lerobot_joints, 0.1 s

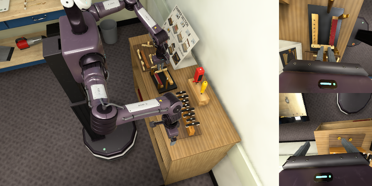R joints 5 108 -19 107 -72 14 106, 362 -497 212, 0 0 -100, 0 100 0, 110. L joints 96 10 -117 82 -64 9 -102, 495 19 109, 0 -1 -100, -100 -7 0, 13. Torso joints 838. Base. Camera 149 -869 1229, 11 54 -83, 96 -26 -4
{"right_j1.pos": 4.7, "right_j2.pos": 108.5, "right_j3.pos": -18.5, "right_j4.pos": 107.3, "right_j5.pos": -71.6, "right_j6.pos": 13.6, "right_j7.pos": 105.8, "right_grip.pos": 100, "left_j1.pos": 95.9, "left_j2.pos": 9.6, "left_j3.pos": -116.9, "left_j4.pos": 82.4, "left_j5.pos": -64.4, "left_j6.pos": 9.0, "left_j7.pos": -102.4, "left_grip.pos": 12, "t1.pos": 838.0, "forward.pos": 0.0, "left.pos": 0.0, "turn_left.pos": 0.0}

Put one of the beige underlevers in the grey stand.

{"right_j1.pos": 4.7, "right_j2.pos": 108.5, "right_j3.pos": -18.5, "right_j4.pos": 107.2, "right_j5.pos": -71.6, "right_j6.pos": 13.6, "right_j7.pos": 105.7, "right_grip.pos": 100, "left_j1.pos": 95.3, "left_j2.pos": 9.0, "left_j3.pos": -117.4, "left_j4.pos": 81.8, "left_j5.pos": -64.3, "left_j6.pos": 8.5, "left_j7.pos": -102.4, "left_grip.pos": 0, "t1.pos": 838.0, "forward.pos": -0.1, "left.pos": 0.1, "turn_left.pos": 0.0}
